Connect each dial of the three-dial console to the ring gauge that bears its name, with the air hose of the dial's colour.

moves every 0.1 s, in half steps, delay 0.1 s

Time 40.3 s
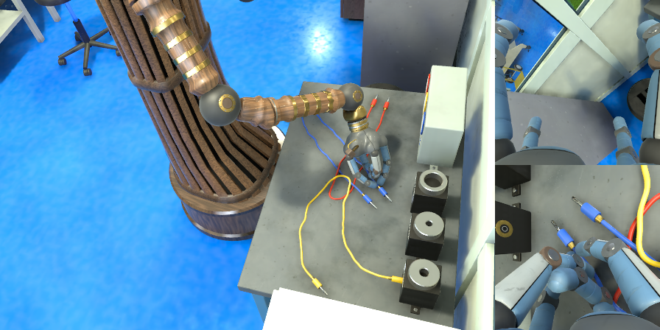C553 R555814454523577440472564572000t500519650i509500676m500476610r489499676e449719463 L593718636577556470463501407196t500610679i610500679m500390679r390500679e462747635

R498500499t500505496r517501489
Rt500505497
Rt500505496i483500489
R498496499t500506493
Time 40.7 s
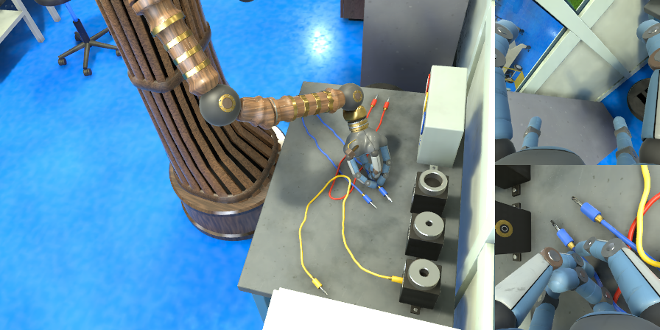C553 R555814454523577440472564572000t500519652i509499676m500477610r489499676e449719463 L593718636577556470463501407196t500610679i610500679m500390679r390500679e462747635

R498484499t500506492
R499468504
R500456513
R502452520t500505494
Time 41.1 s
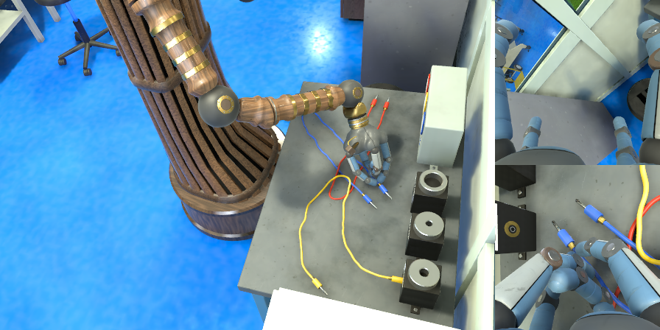C553 R555810455523577440473564572000t500519650i509500676m500477610r489500676e448718462 L593718636577556470463501407196t500610679i610500679m500390679r390500679e462747635

R501460517t500505495
R501474511
R501488504t500505496
Rt500505496
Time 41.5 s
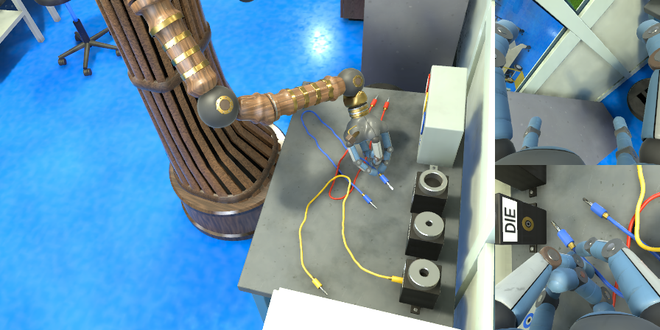C553 R555803458523577440472564572000t500519651i509500676m500476610r489500676e448717460 L593718636577556470463501407196t500610679i610500679m500390679r390500679e462747635

Rt500505496
hold
R499496504500498500500t500506492
R499492510499492497500
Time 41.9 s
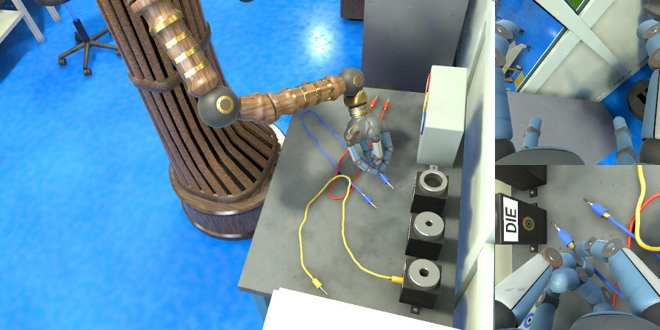C553 R555803458523577440472564572000t500518652i509500676m500477610r489500676e448717460 L593718636577556470463501407196t500610679i610500679m500390679r390500679e462747635

R499484521497486497500t500506492
R499474534495478496500
R504468546493470496500t500505494
R505464554491462495500t500505495
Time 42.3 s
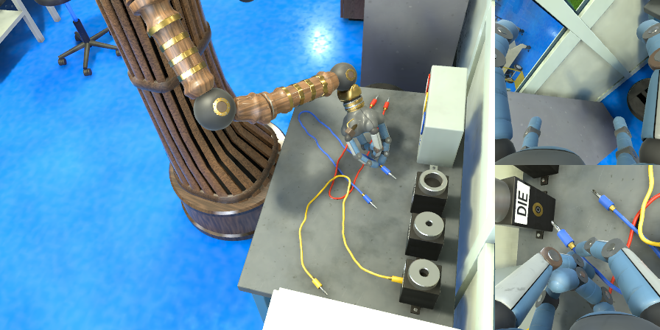C553 R556798464533574442464567565000t500519650i509500676m500476610r489500676e446716458 L593718636577556470463501407196t500610679i610500679m500390679r390500679e462747635

R505470565493458496500
R505486565498456499500t500505496
R507504568503454503500
R507518566504456506500t500505496
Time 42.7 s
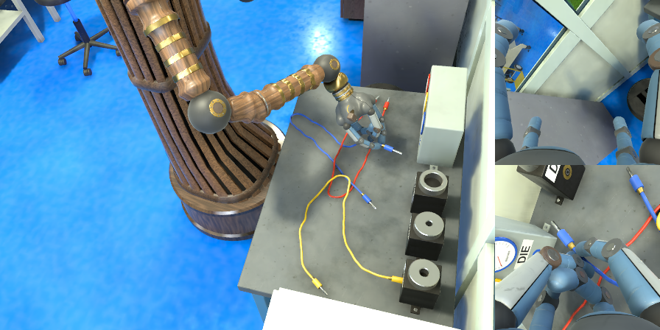C553 R559794479552572453447570548000t500518652i509500676m500476610r489500676e444712452 L593718636577556470463501407196t500610679i610500679m500390679r390500679e462747635

R510528558506460506500t500505495
R519532544505466504500t500506492
R525530527502476501500
R527522509499490496500
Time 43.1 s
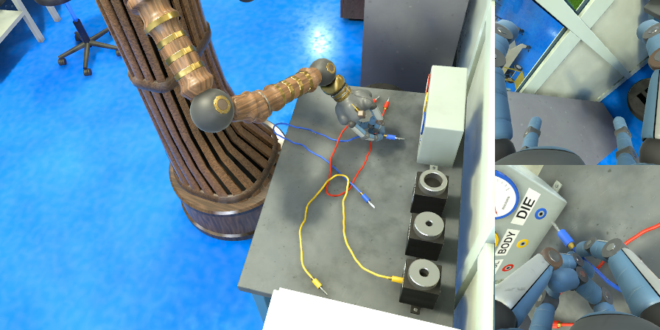C553 R563800491560574470433567532000t500519651i509500676m500477610r489500676e446708449 L593718636577556470463501407196t500610679i610500679m500390679r390500679e462747635

R523512495498498493500
R510504495
hold
Rt500505495
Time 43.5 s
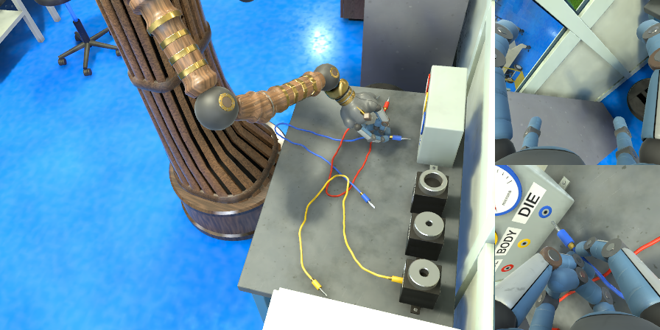C553 R567803491563572471434569530000t500519650i509500676m500476610r489500676e449709451 L593718636577556470463501407196t500610679i610500679m500390679r390500679e462747635

Rt500505496
R503498499
R512500496502498501500t500505496
R520500492t500505495
R522498493t500506492
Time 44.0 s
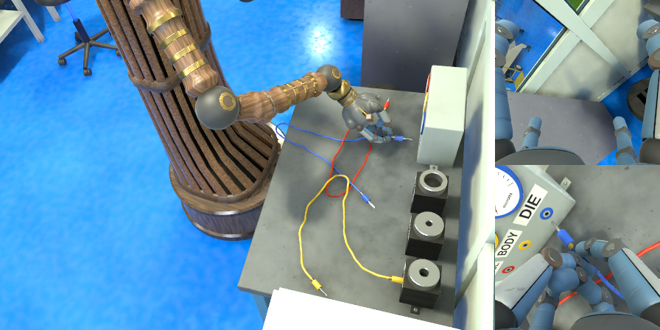C553 R569803490563573472434569530000t500518652i509500676m500477610r489500676e450709451 L593718636577556470463501407196t500610679i610500679m500390679r390500679e462747635

R522498493
R517498493
R512498496
R511498498
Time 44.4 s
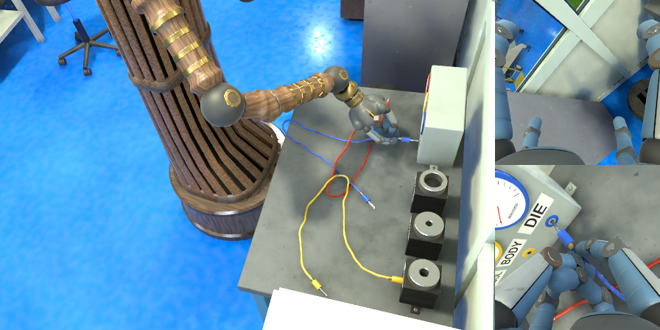C553 R574803488563573472434569530000t500519650i509500676m500476610r489500676e453708452 L593719636577556470463501407196t500610679i610500679m500390679r390500679e462747635

R509498499
Rt500505495
R499498497500500500500t500505496
hold
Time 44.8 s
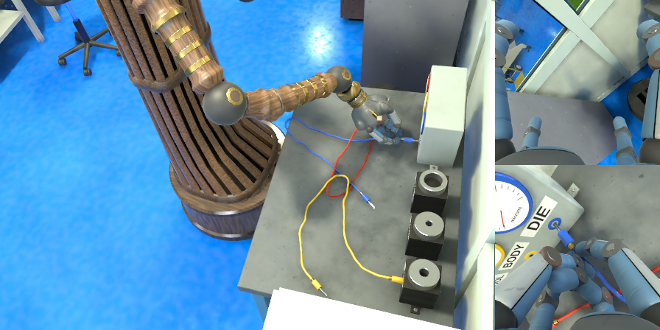C553 R575803488563573472434569530000t500519651i509500676m500476610r489500676e454707453 L593719636577556470463501407196t500610679i610500679m500390679r390500679e462747635

R498498499t500505496
Rt500505495
Rt500506492
R503498499497496495500
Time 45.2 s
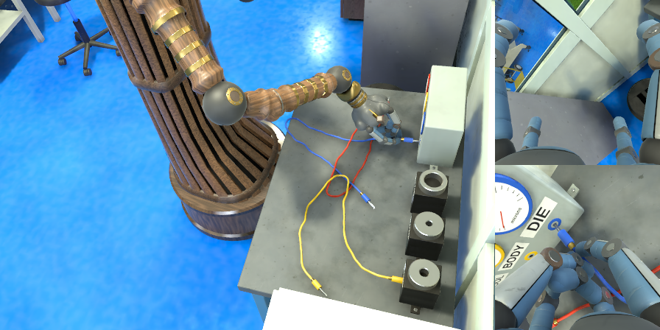C553 R575803488563573473434569530000t500518652i509500676m500477610r489500676e454707453 L593718636577556470463501407196t500610679i610500679m500390679r390500679e462747635

R506498496495492490500
R508500494495490484500
R513500494494488479500
R515498494494488481500
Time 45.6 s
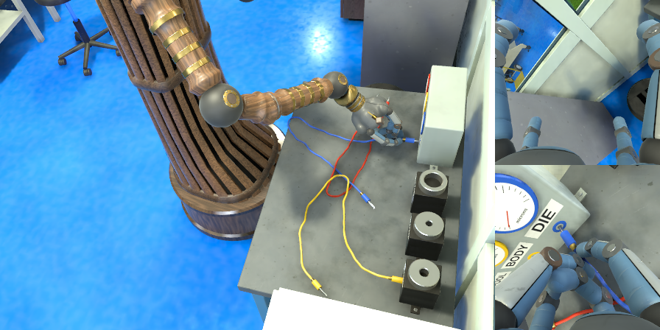C553 R577803487571566474438575524000t500519650i509502676m500476610r489502676e452708452 L593718636577556470463501407196t500610679i610500679m500390679r390500679e462747635

R515496494494492485500t500505495
R519496494496496492500t500505496
R524494491499498496500
R529490489t500505496r517496489
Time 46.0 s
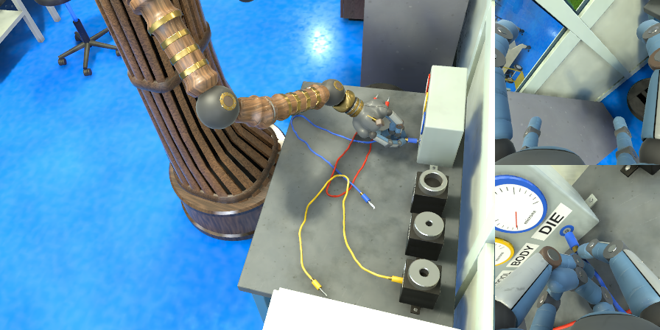C553 R580803487577560476443580518000t500519652i509505676m500476610r489505675e450711453 L592718636577556470463501407196t500610679i610500679m500390679r390500679e462747635

R532490488i483495489
R532490488t500506492i483495489r517491489
R529490491i483496489r517487489
R524492491499500497500
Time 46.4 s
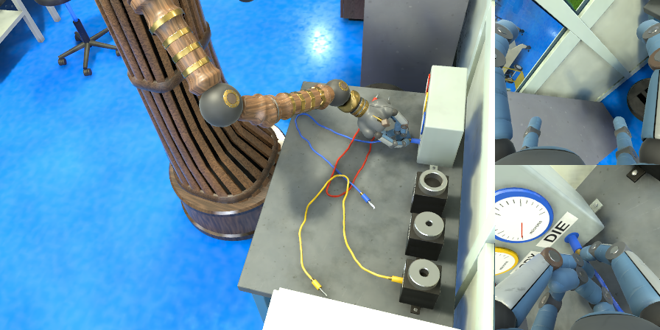C553 R583802486577560477443580518000t500519651i509510675m500477610r490510675e452709454 L592718636577556470463501407196t500610679i610500679m500390679r390500679e462747635

Ri483493490
Ri483493490
Rt500505495
R518496491
R510498495
R501500496
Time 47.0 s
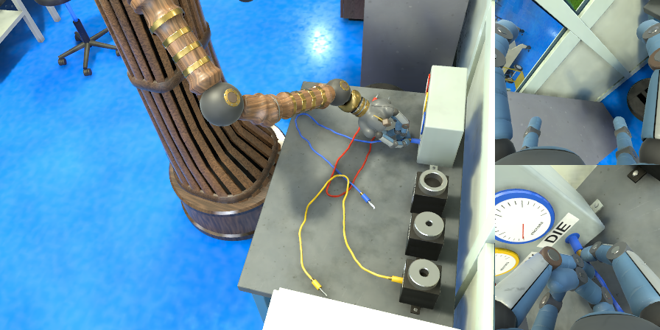C553 R584802486577560477443580518000t500519651i509511674m500476610r490510674e453709454 L592718636577556470463501407196t500610679i610500679m500390679r390500679e462747635

R494504500t500505497i483495490
R488506504t500505495i483498489
R486504504t500506492
R486502504
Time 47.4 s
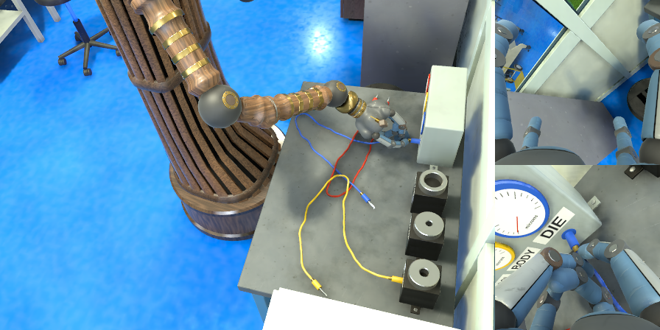C553 R581803486577559477444581518000t500518653i510504675m500477610r490503675e451711454 L593719636577556470463501407196t500610679i610500679m500390679r390500679e462747635

hold
hold
Ri500501500r500499500
R493498502t500505495i508499504r493500504
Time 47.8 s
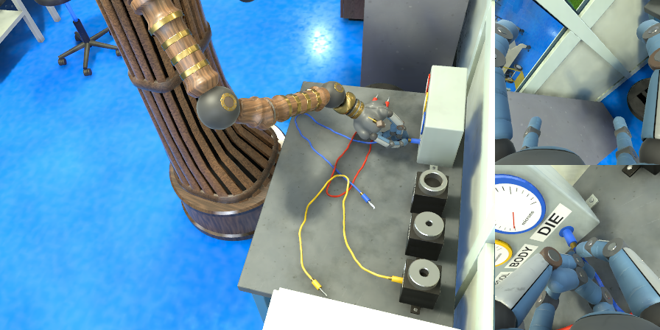C553 R580804486578559476444581518000t500519649i510501676m500476610r489500675e449711454 L593719636577556470463501407196t500610679i610500679m500390679r390500679e462747635

hold
Rt500505495
Rt500505496i502500501r498500501
Ri501500500
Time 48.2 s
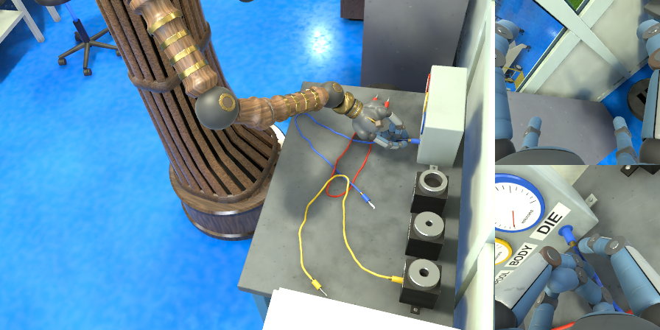C553 R579804486578559476444581518000t500519651i516500679m500476610r483500679e449711454 L593718636577556470463501407196t500610679i610500679m500390679r390500679e462747635

hold
Rt500506492
hold
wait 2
R489484502
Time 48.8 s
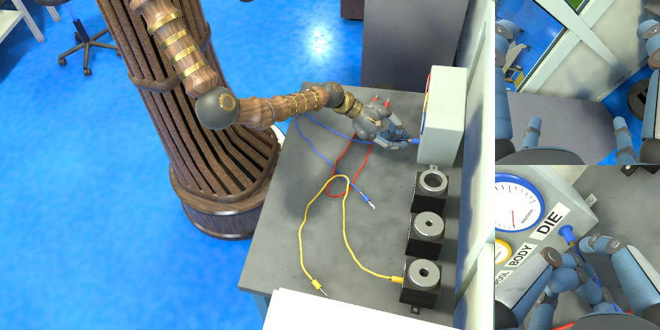C553 R580804486577559476444581518000t500519649i517500679m500476610r483500679e449711454 L593718636577556470463501407196t500610679i610500679m500390679r390500679e462747635

R477470505t500505495
R464460500501508503500
R451456490503516505500t500505496
R438466472505528510500t500505496
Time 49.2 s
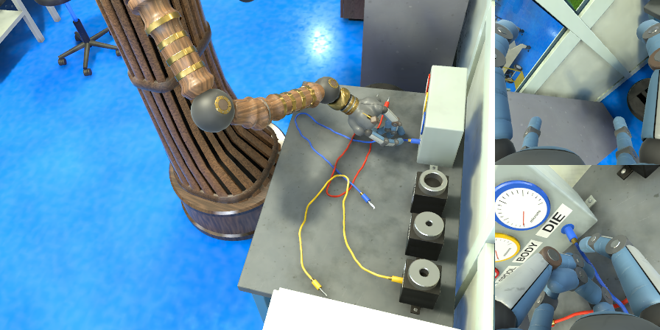C553 R575798487576559475444581519000t500519650i517500679m500476610r483500679e446710450 L593719636577556470463501407196t500610679i610500679m500390679r390500679e462747635

R428480457508540515500t500505496
R422492448509548516500
R419504445510552514500t500506492
R420518443508552513500
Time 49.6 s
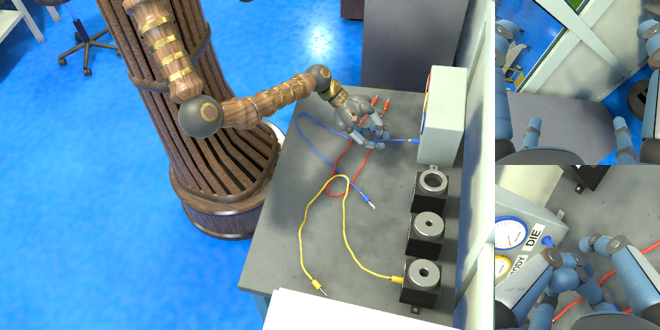C553 R559794478561568460445574539000t500518652i517500679m500477610r483500679e437711447 L593718636577556470463501407196t500610679i610500679m500390679r390500679e462747635

R423530446507548511500
R433532454506542508500
R444530460504536506500
R459524471503528503500t500505495
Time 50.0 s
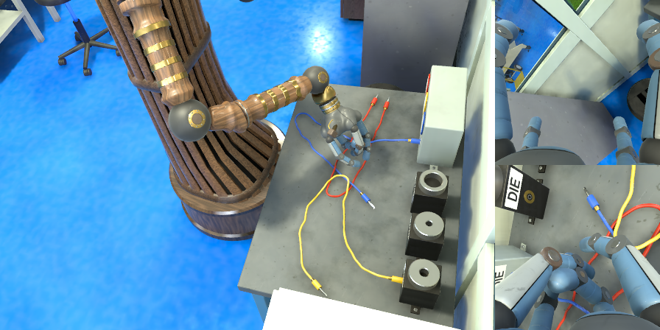C553 R542799466540575447457566561000t500519650i517500679m500476610r483500679e429717451 L593718636577556470463501407196t500610679i610500679m500390679r390500679e462747635

R474514485501518503500
R487506494t500505496
Rt500505496
Rt500505496
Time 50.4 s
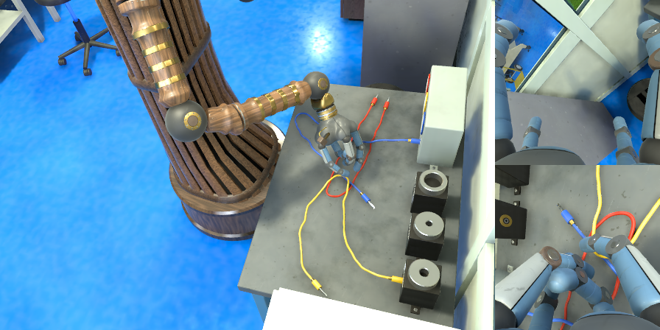C553 R536803461530576443465565568000t500519651i517500679m500476610r483500679e427720453 L593718636577556470463501407196t500610679i610500679m500390679r390500679e462747635

hold
R499500497t500506492
R503506486500498500500
R507514473
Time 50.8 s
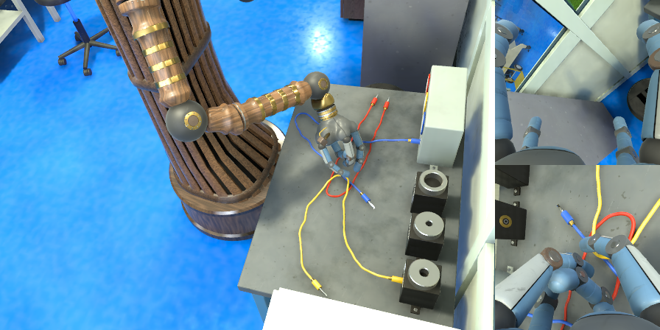C553 R536803461530576443465565568000t500519652i517500679m500477610r483500679e427720453 L593718636577556470463501407196t500610679i610500679m500390679r390500679e462747635

R513522460502496501500
R515528455502492501500
R512530464500494500500
R505528480t500505495
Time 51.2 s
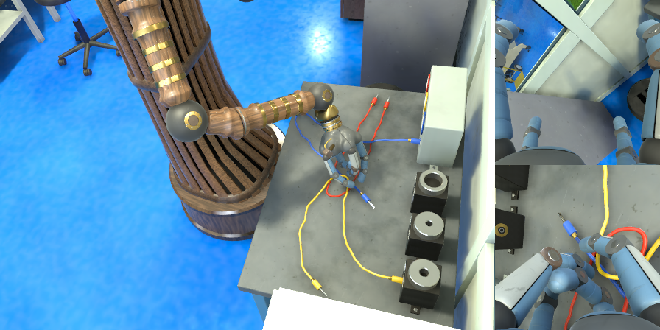C553 R539809453532577444462564567000t500519650i517500679m500476610r483500679e428718451 L593718636577556470463501407196t500610679i610500679m500390679r390500679e462747635

R503522492t500505496
R501516496
R498510499t500505496
R497504501r499501500
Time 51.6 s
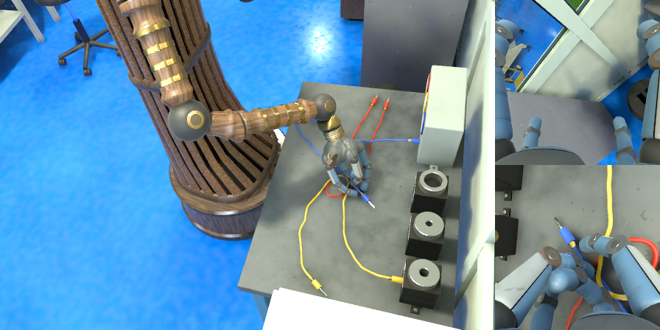C553 R540814449532577444462564566000t500519651i517500679m500476610r483499679e429719452 L593718636577556470463501407196t500610679i610500679m500390679r390500679e462747635

Rt500506492i500501500
Ri500502500r499503499
Ri501503500r498503499
Rr498504500
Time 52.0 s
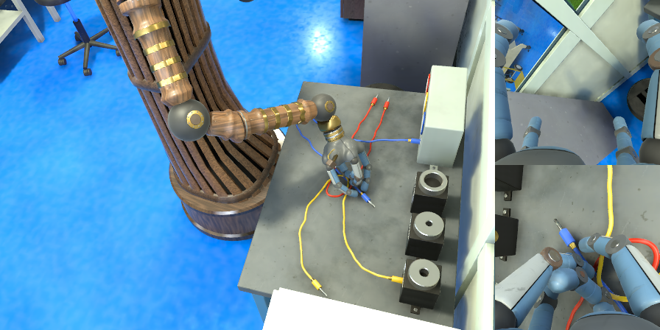C553 R540814449532577444462564567000t500519650i517499679m500476610r483499679e429719452 L593719636577556470463501407196t500610679i610500679m500390679r390500679e462747635

Ri502504501r498504501
Rt500505495i496504501r507502500
Ri483502490r517501490
Rt500505496
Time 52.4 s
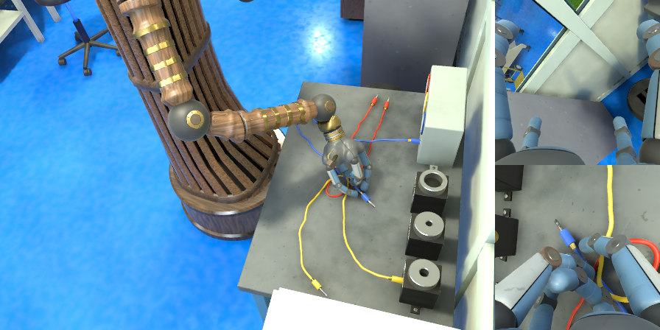C553 R540814449532577444462564566000t500519650i517500679m500476610r483500678e429719452 L593718636577556470463501407196t500610679i610500679m500390679r390500679e462747635

Rt500505496i487501490
Rt500504497
hold
Rt500505494
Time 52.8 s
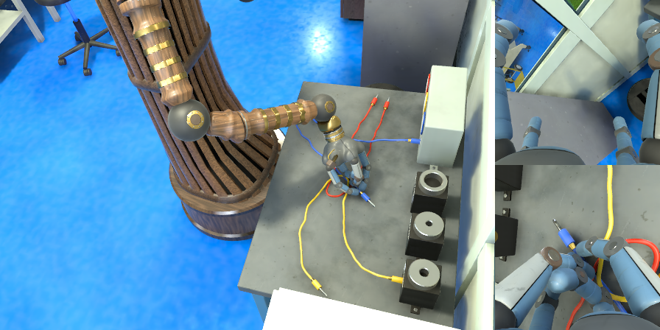C553 R540814449532577445462564567000t500519649i511500675m500476610r489500675e429719452 L593718636577556470463501407196t500610679i610500679m500390679r390500679e462747635

Rt500505493
hold
hold
Rt500505495
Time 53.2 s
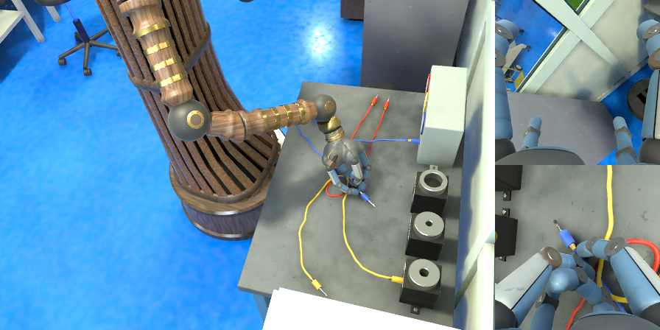C553 R540814449532577445462564567000t500519648i511501675m500476610r489502674e429719452 L593718636577556470463501407196t500610679i610500679m500390679r390500679e462747635

Ri488500492
Rt500505496
Ri491500498r509500498
Rt500505497i484500489r516499489
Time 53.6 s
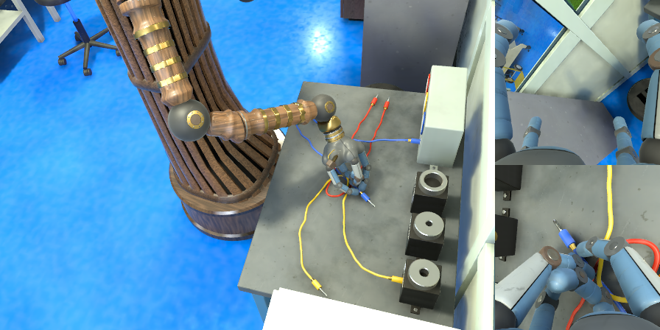C553 R540814449532577445462564567000t500519648i511501675m500476609r489501674e429719452 L593718636577556470463501407196t500610679i610500679m500390679r390500679e462747635

Rt500505497
Rt500504498i483500489r517499489
Rt500505497r516500489
Rt500505494
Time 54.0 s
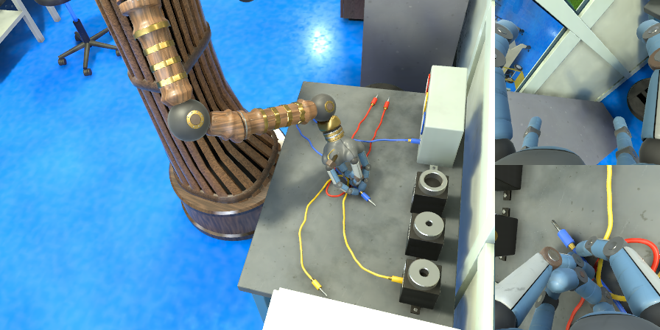C553 R540814449532577445462564567000t500519650i511500675m500476610r490500675e429719452 L593718636577556470463501407196t500610679i610500679m500390679r390500679e462747635

Rt500505493
hold
hold
hold
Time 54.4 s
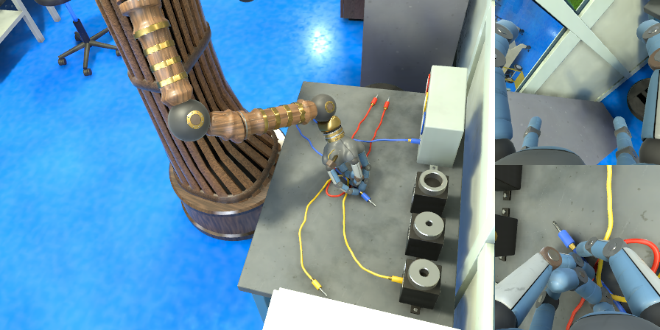C553 R540814449532577445462564567000t500519649i510501676m500476610r489501675e429719452 L593718636577556470463501407196t500610679i610500679m500390679r390500679e462747635

R497490501t500505495e497502501
R499476502t500505496e497500497
R504460499t500505496
R508450496t500505496
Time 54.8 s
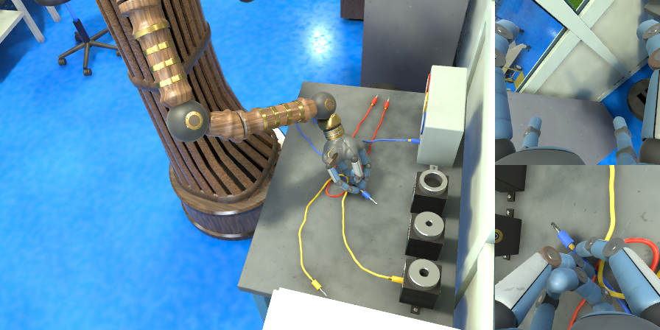C553 R540811450532577445462564567000t500519650i510500676m500476610r489501675e428719452 L593718636577556470463501407196t500610679i610500679m500390679r390500679e462747635

R506456494t500505496
R506468496
R503484499t500506492
hold
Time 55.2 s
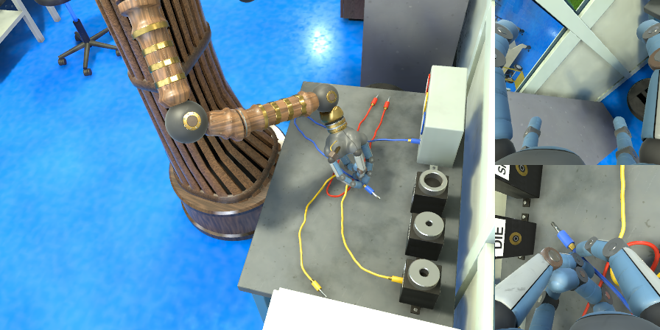C553 R542803448532577445462564567000t500518651i510500676m500477610r489501675e428716449 L593718636577556470463501407196t500610679i610500679m500390679r390500679e462747635

hold
hold
R499496502500494500500
R500496500498488499500t500505495
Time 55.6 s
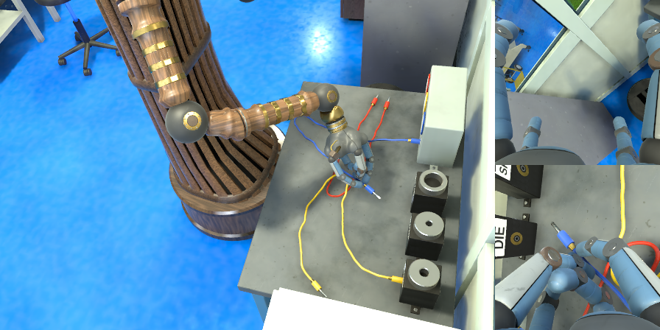C553 R542803449532577445461564566000t500519649i510500676m500476610r489501675e429716449 L593718636577556470463501407196t500610679i610500679m500390679r390500679e462747635

R502494494497480497500t500505496
R504492493495470496500
R506490494497462497500t500505496
R508490494499458497500t500505496
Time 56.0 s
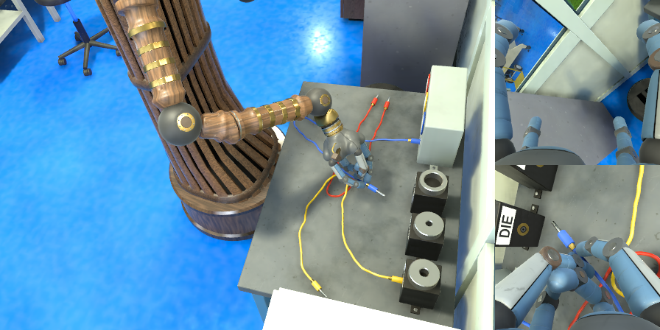C553 R544801448544574449451567556000t500519651i510500676m500476610r489501675e425712444 L593718636577556470463501407196t500610679i610500679m500390679r390500679e462747635

R507492492500456500500t500505495
R510496491503454503500t500506492
R518502489505462504500
R525506489504472501500
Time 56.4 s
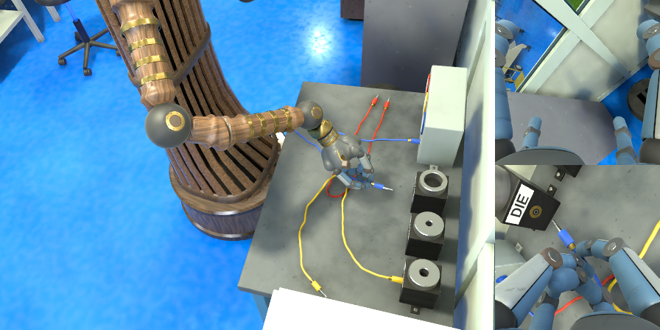C553 R547801446557575466435566537000t500519650i510500676m500477610r489501675e422701433 L593718636577556470463501407196t500610679i610500679m500390679r390500679e462747635

R529508491501484498500
R528508493499494496500
R516504497t500505495
R502500501
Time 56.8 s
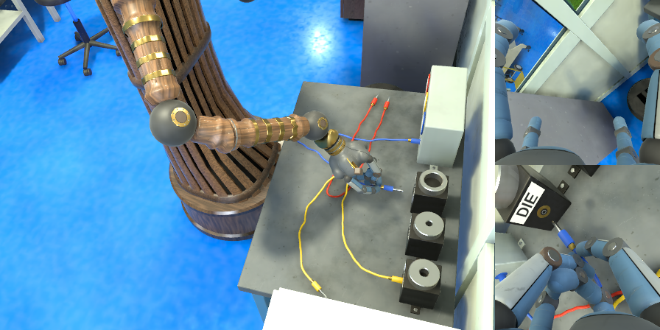C553 R553803444561574473432567530000t500519650i510500676m500476610r489501675e426696431 L593718636577556470463501407196t500610679i610500679m500390679r390500679e462747635

Rt500505496
Rt500505496
Rt500505496
hold
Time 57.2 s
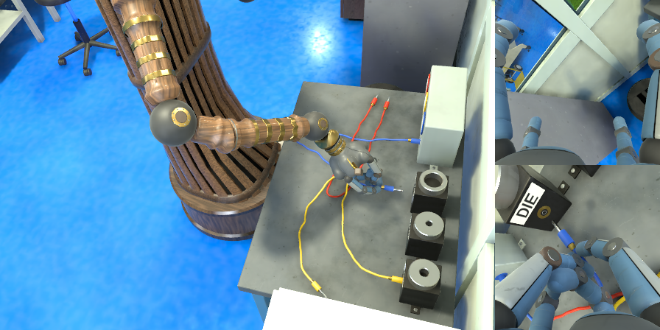C553 R553803444561574473432567531000t500518652i510500676m500476610r489501675e427697432 L593718636577556470463501407196t500610679i610500679m500390679r390500679e462747635

Rt500506492
R499498502
hold
hold
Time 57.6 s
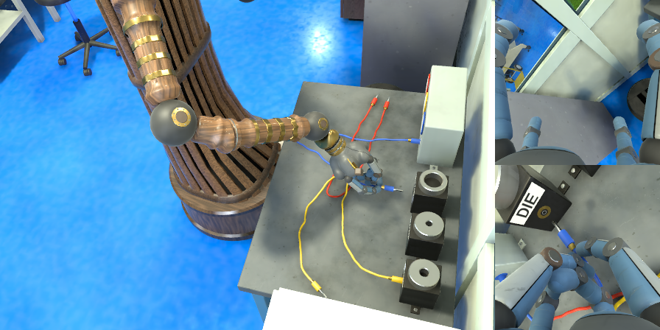C553 R553803444561574473432567531000t500519650i510500676m500476610r489501675e427697432 L593718636577556470463501407196t500610679i610500679m500390679r390500679e462747635

R509498499498498499500
R518498496499496497500t500505495
R523500495499496497500
R522500493498496499500t500505496
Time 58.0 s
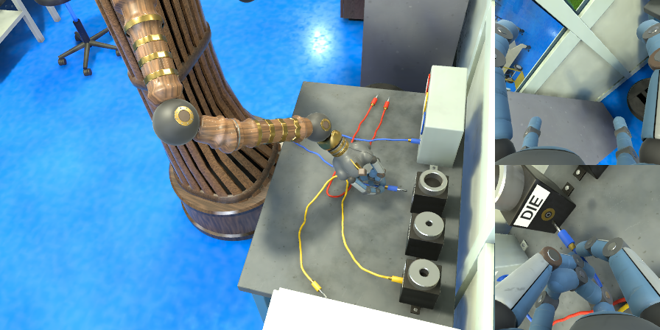C553 R556803444562573473432568529000t500519650i510500676m500476609r489501675e428697432 L593718636577556470463501407196t500610679i610500679m500390679r390500679e462747635

R516498495
R512496496t500505496
R511496498
R511498498t500506492
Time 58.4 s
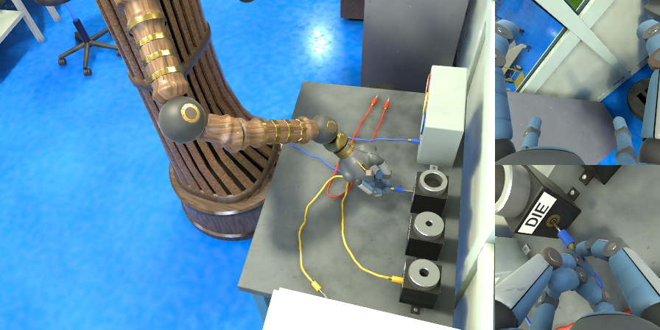C553 R560803442563573474432568528000t500518652i510500676m500477610r489501675e432696432 L593718636577556470463501407196t500610679i610500679m500390679r390500679e462747635

hold
hold
hold
hold
